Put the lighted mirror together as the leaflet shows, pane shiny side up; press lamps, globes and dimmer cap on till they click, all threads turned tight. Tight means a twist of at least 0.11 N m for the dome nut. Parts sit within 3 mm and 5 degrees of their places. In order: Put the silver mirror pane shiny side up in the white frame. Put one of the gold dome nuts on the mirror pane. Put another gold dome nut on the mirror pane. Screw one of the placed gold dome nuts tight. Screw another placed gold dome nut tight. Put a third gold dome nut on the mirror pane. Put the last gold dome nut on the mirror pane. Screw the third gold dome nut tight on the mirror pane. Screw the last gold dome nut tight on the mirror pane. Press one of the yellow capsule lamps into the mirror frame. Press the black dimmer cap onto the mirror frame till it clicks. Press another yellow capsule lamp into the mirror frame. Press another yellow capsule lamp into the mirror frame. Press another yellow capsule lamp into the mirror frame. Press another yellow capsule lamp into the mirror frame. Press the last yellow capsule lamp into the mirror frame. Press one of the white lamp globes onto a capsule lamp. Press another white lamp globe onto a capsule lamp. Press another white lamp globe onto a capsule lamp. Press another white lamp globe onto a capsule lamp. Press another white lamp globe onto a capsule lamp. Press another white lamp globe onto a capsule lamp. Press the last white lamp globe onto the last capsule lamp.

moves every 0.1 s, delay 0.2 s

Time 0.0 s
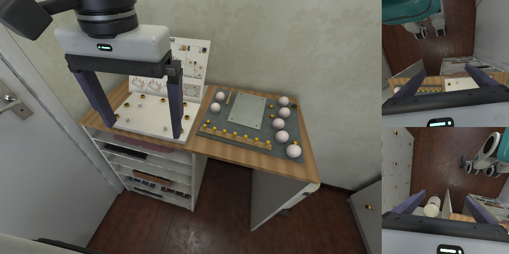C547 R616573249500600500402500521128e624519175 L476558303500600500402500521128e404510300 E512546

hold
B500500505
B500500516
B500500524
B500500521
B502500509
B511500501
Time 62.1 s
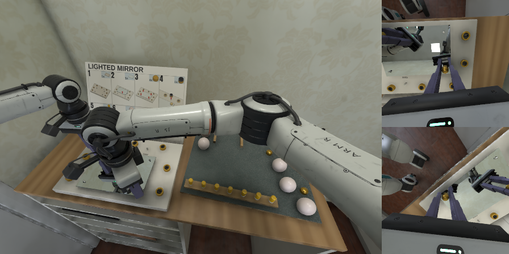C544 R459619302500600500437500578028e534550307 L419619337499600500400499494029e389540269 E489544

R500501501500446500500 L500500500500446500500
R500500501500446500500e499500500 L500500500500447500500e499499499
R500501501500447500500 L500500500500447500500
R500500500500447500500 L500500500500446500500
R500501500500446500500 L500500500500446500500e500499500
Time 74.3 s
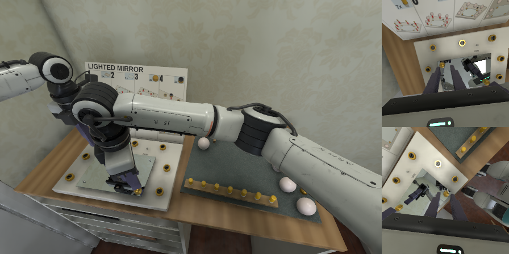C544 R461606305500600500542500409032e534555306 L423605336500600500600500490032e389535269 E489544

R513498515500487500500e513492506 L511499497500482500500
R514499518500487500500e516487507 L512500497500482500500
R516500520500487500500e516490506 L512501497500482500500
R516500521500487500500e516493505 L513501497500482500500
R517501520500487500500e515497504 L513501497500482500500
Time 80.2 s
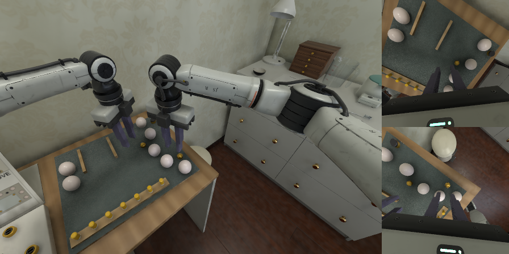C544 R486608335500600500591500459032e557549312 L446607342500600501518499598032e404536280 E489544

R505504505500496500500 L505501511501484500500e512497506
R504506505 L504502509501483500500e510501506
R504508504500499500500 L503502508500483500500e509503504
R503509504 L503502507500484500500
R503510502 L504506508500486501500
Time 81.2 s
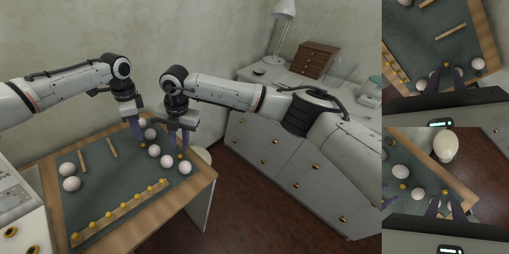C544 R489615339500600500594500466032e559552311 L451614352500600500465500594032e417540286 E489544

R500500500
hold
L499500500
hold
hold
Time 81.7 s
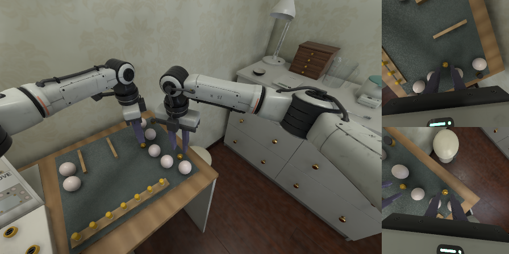C544 R489616339500600500594500466032e559552311 L451616353499600500466499594032e418541286 E489544

hold
R499507499 L500507500
R498516499500499499500 L499516500500500499500
R498522499 L499523500
R499524500 L499525500
R500521500 L501521500
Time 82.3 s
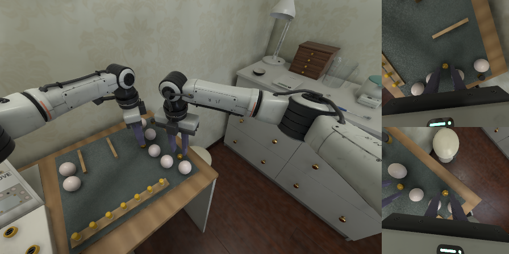C544 R489620339500600499594499467032e558553311 L450621353500600500466500594032e418543286 E489544

R500516500 L500515500
R500508500 L500508500
hold
hold
R500500500500500500468 L500500500500500500468
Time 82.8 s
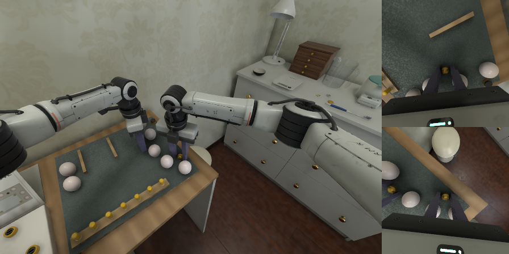C544 R489629339500600500594499467032e558558310 L450629353500600500466500594032e419548286 E489544

hold
hold
hold
L500501500
hold
hold
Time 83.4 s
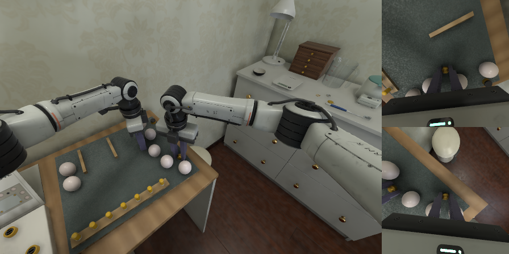C544 R489629339500600500594499467021e557558310 L450629353500600500466500594021e419548286 E489544

hold
R500493500 L500490500
R500484500 L500477499e494485500
R500472500 L499463499e493478501
R500465500 L498458498499499500500e493477498
R497466499 L495465494499496500500
R493472498500498500500 L493478491500492500500
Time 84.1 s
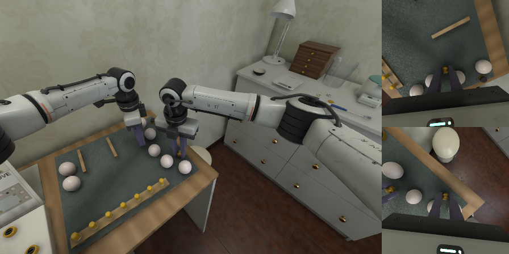C544 R489621339500600500594500467021e558554311 L450619353500600501466499594021e417542286 E489544

R492482497500493500500 L492489490500487500500
R494490497500488500500 L492493491499484500500
R494495498500486500500 L491497490499483500500
R494497498500486500500 L491498489500483500500
R493497498500486500500 L489499488500483500500
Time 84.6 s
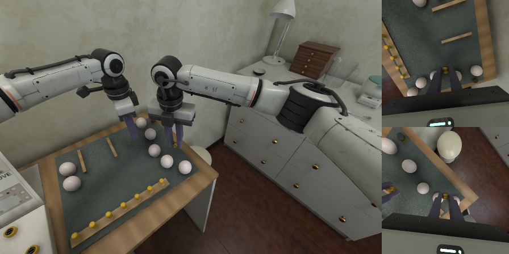C544 R486608338500600500598500479021e555548312 L446608348500600500446500584021e408536282 E489544

R492497497500486500500 L489499487500483500500e484495491
R492498497500487500500 L489499487499483499500
R492498497500487500500 L489499487499483499500
R491499497500486500500 L489499487500483500500
R491500497500486500500 L489499487500483500500
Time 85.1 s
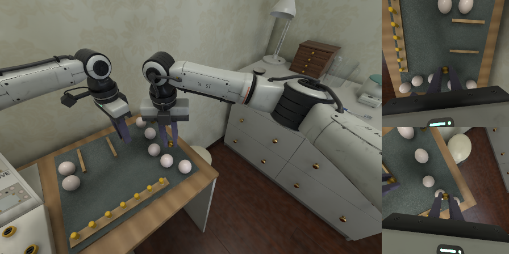C544 R481606336500600500600500506021e551546312 L440606341500600500421500562021e399534277 E489544

R491499497500486501500 L489499487499483500500
R491499496500486501500 L489499487499483500500
R491499497500487500500 L489499487500483500500
R492499497500488500500 L490499487500484500500
R493499497500490500500 L492499490499487500500e492496493
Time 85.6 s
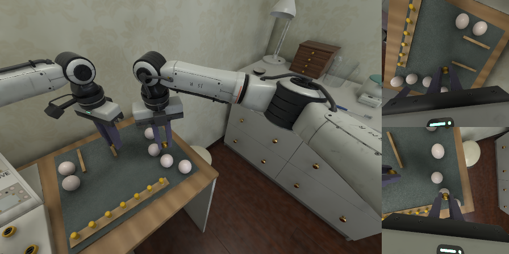C544 R476606334500600500595500532021e547545311 L434606334500600501405500533021e391533271 E489544

R496499499500493500500 L494500493499491500500
L497500496500495500500
hold
R500500500
hold
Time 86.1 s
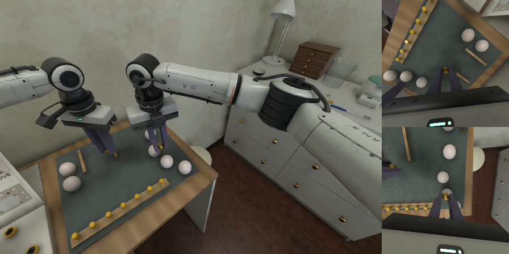C544 R474607334500600500589500545021e545545311 L431607330500600500401500515021e388534268 E489544

L500500500 B500500501
B500500506
B500500515
B500500526
R499500499 L499500499 B500500537
R498500499 B500500547
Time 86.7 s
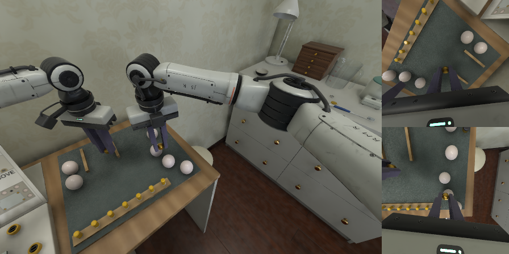C544 R474607334500600500590500544021e545545311 L431606330500600500401500515021e388534268 E489544

R498500499500499500500 L499500500 B500500555
L499500500 B500500562
B500500568
R500499500501500500500 B500500572
B500500575
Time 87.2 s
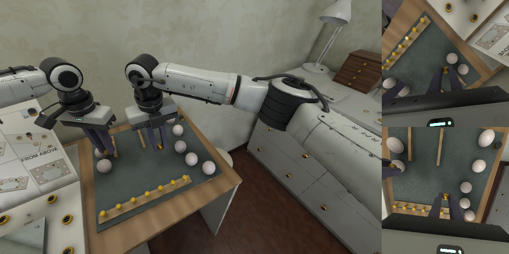C544 R473607333500600500589500545021e542545312 L430607330500600500401500515021e386534264 E489544

R500500500 B500500577
B500500577
B500500574
B500500571
B500500566
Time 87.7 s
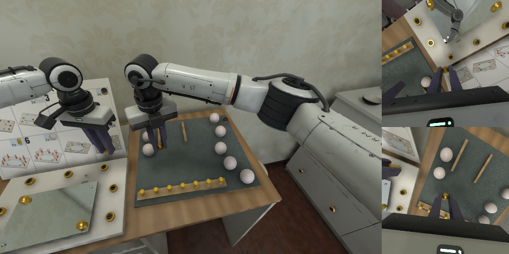C544 R473607333500600500589499545021e542545312 L431607330500600501401500515021e386534264 E489544

B500500560
B500500553
B500500544
B500500534
R501500501 B500500524
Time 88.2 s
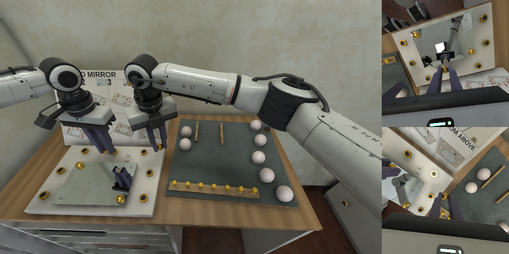C544 R473607333501600500589499545021e543545311 L431607330500600501401500515021e387534266 E489544

L501500500 B500500513
R502500500 L502500501
hold
hold
hold
